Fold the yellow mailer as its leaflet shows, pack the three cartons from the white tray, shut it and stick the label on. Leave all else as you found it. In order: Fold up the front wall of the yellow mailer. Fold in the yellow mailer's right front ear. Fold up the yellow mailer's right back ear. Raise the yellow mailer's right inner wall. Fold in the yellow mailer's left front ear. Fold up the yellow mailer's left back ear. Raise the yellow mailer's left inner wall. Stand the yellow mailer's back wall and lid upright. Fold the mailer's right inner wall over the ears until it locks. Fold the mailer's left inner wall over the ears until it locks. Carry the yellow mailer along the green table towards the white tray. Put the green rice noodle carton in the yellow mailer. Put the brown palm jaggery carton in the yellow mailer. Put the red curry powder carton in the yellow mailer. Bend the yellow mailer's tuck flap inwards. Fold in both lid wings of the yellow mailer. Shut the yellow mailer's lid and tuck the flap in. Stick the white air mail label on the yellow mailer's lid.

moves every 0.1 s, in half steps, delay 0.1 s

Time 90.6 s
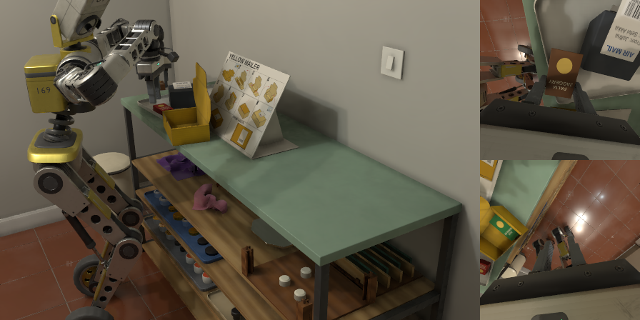C524 R430633658503600500481501402030e404601594 L413659783498600506599501512050e372612837

L556492380498596496497
L556502380501596497497
L557516384503596496497
L555530392502592495497
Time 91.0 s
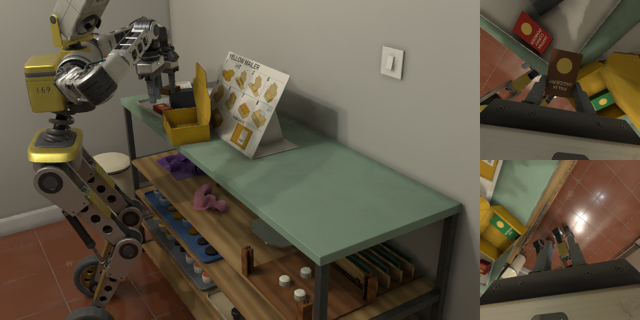C524 R430633658503600500481501402030e404601594 L425657756504600505581500441050e400609822

L544544412502580495497e559518428
L532550438503562496497e539520446
L518534469501534497497e517512472
L507514492499512498497
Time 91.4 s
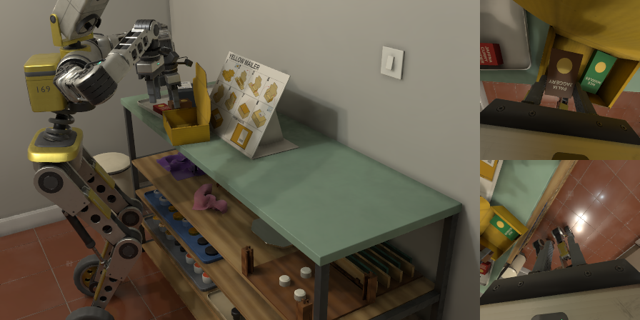C524 R430633658503600500481501402030e404601594 L435665737509600503533500406050e414612805

L503502501499502498497
L500500500499498498497
L500500500500498500497
L501504502500500500497
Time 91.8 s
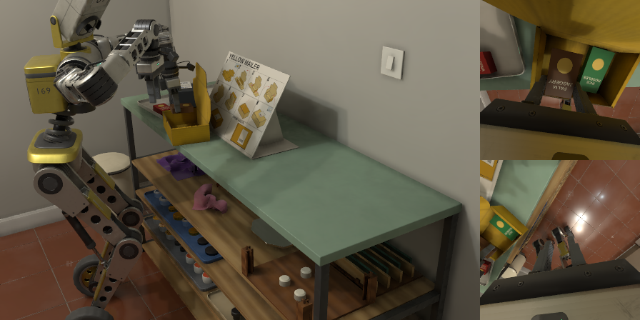C524 R430633658503600501481501402030e404602594 L436667735510599503528500404050e414613804

L503528501500500500497
L503552501500500500497
L505562502500500500497
L504558503500500500497
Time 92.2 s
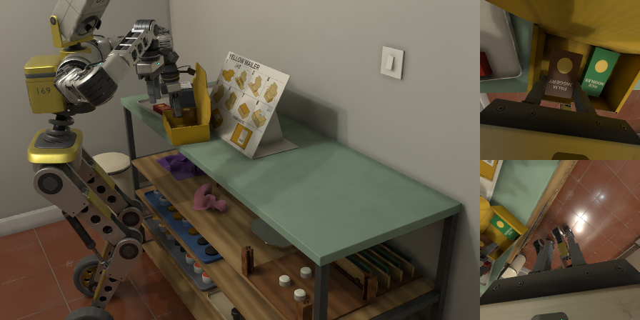C524 R430633658503600501481501402030e404602594 L436673736510599503528500404049e414616804

L503546501500500500497
L502534499500500500497
L502524499500500500497
L501516502500500500511
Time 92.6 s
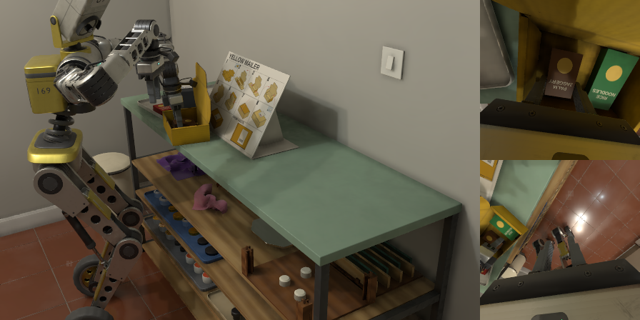C524 R430633658503600501481501402030e404602594 L437684736510600503528500404049e415622804

hold
L500502500
hold
hold
hold
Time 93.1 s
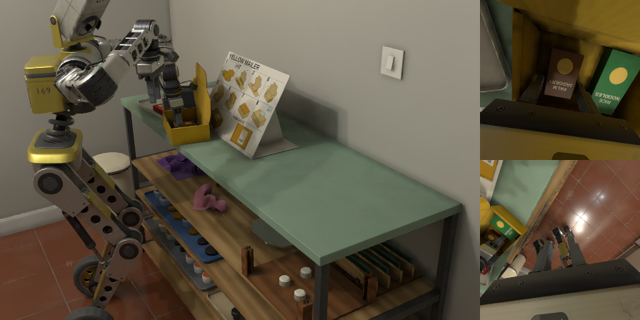C524 R430633658503600501481501402030e404602594 L437686736510600503528500404060e414623804

L500496500
L500478500
L500454500
L495428498
L487412502500498500500
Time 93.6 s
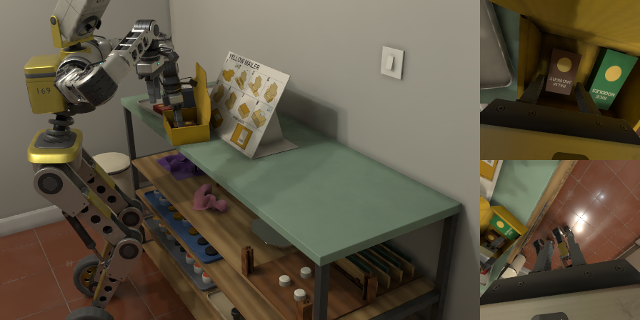C524 R430633658503600501481501402030e404602594 L437681736510600503528500404060e414620804

L478422524500496500500
L469446550499492503500
L457474581498486505500
L449494602496484506540
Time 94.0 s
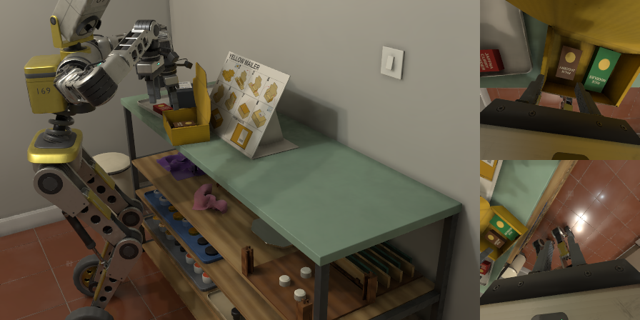C524 R430633658503600501481501402030e404602594 L432665741509600503531500405060e411612810

L452510612496482506540e399508595
L458520616498482505538
L464520615499482507500
L467516611499482507500
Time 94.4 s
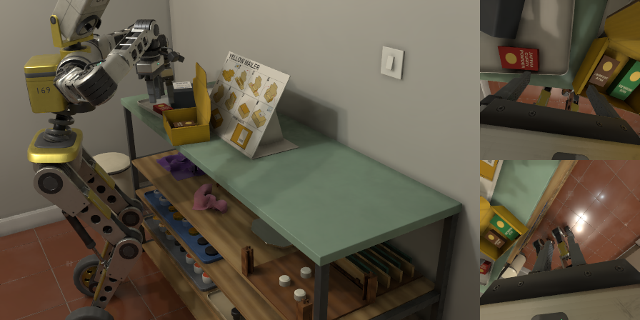C524 R430633658503600501481501402030e404601594 L422666765505600501543499410110e389614830

L468518595499486507500
L472522571500488504500
L483516539501492502500
hold
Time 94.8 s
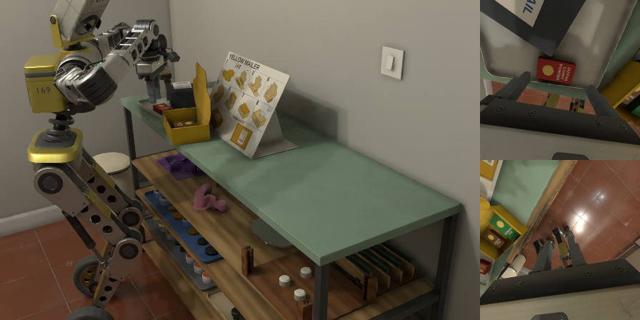C524 R430633658503600501481501402030e404601594 L415670785501600500553500415110e367617839

hold
hold
L504524498
L505550496
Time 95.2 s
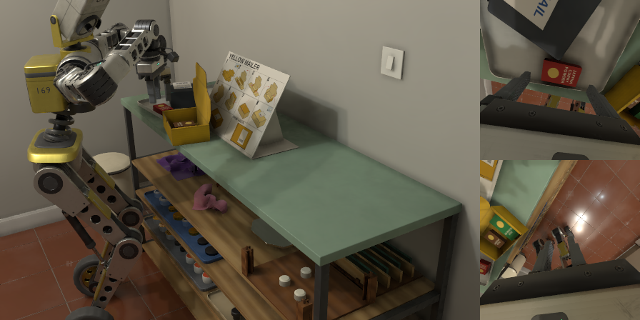C524 R430633658503600501481501402030e404601594 L414671787500600500554500416110e365617839

L505560496
L504556498
L502540499
L499524498500500500497
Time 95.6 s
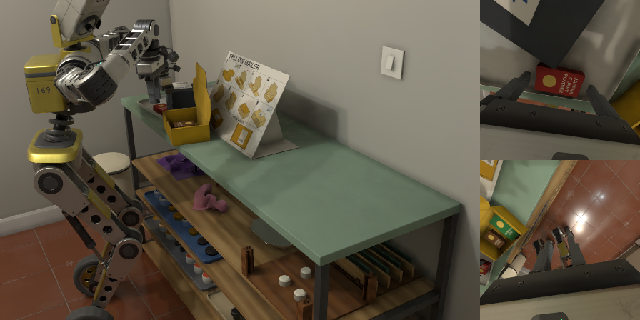C524 R430633658503600501481501402030e404601594 L415683786500600500555500416110e367621839

L500510500500500500497
L500502500500500500497
hold
L500500500500502500497
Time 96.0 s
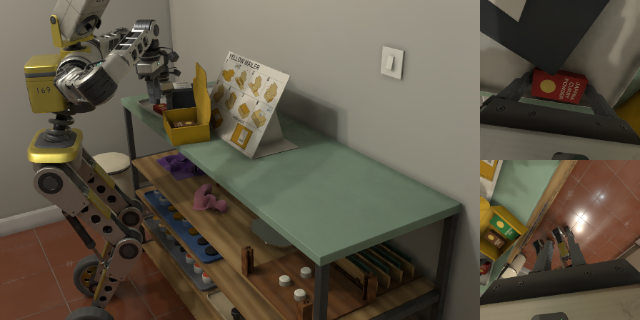C524 R430633658503600501481501402030e404601594 L415686786500600500555500416104e367622839

hold
L500500500500500500497
hold
L500500500500500500497
